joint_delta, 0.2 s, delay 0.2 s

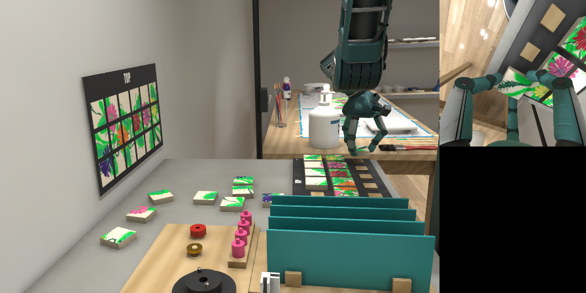R joints 87 18 76 -40 -95 -91, 29 -405 56, 0 0 -100, 100 0 0, 50, tips 0 -29 150, 31 18 152, -30 17 152. Torso joints 838. Base. Camera 208 659 366, 19 -94 -27, -98 -19 -5

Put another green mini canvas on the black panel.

R504506469508520509485t500505498i482493494m517493494 B500500500
